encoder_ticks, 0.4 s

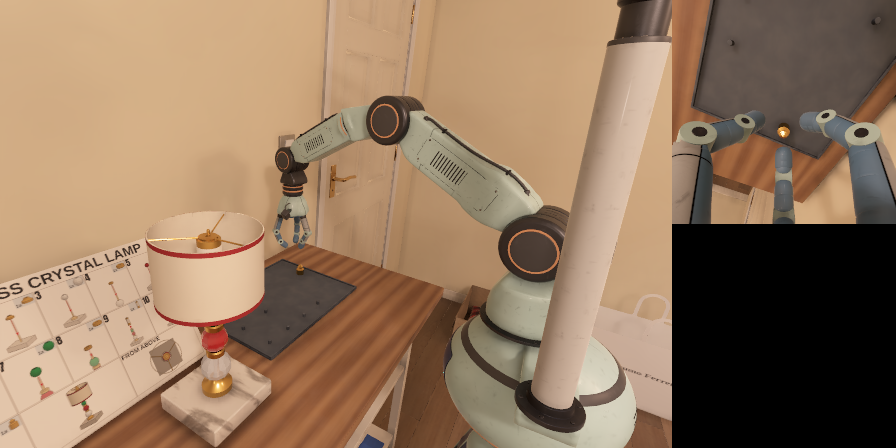R joints 9 52 64 1 63 -3, 622 -95 158, -5 1 -100, 99 -10 -5, 37, tips 0 -29 146, 22 13 146, -22 13 146. Torso joints 321. Base. Camera 13 726 612, 46 -81 -35, -86 -51 7
2146,2635,2781,2054,2765,2013,37,0,-29,146,22,13,146,-22,13,146,321,0,0,2048

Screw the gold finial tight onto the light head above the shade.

2201,2750,2685,2060,2724,1961,39,0,-28,147,24,14,147,-23,14,147,321,0,0,2048
